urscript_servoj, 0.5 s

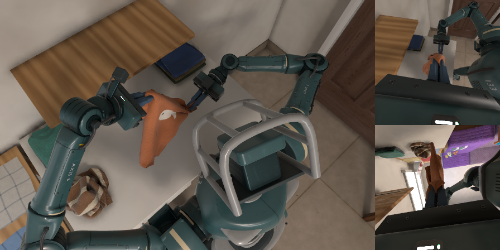R joints 87 75 -88 122 160 -48 97, 351 -113 1037, -8 97 -24, -99 -10 -7, 4. L joints 131 46 -78 101 -40 72 -24, 346 54 1284, 11 -76 -64, -99 -1 -17, 2. Torso joints 323. Base. Camera 4 227 1891, 32 -30 -90, -67 -74 1
servoj([1.5102, 1.3029, -1.5425, 2.1379, 2.7956, -0.8392, 1.6966]) # right
rq_move(246) # right
servoj([2.2784, 0.8097, -1.3640, 1.7577, -0.6917, 1.2598, -0.4113]) # left
rq_move(249) # left
set_torso([0.323])
set_base([0.000, 0.000, 0.0000])

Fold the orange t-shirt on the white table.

servoj([1.5099, 1.2985, -1.5435, 2.1342, 2.7914, -0.8427, 1.6971]) # right
rq_move(241) # right
servoj([2.2770, 0.8104, -1.3628, 1.7584, -0.6919, 1.2528, -0.4112]) # left
rq_move(255) # left
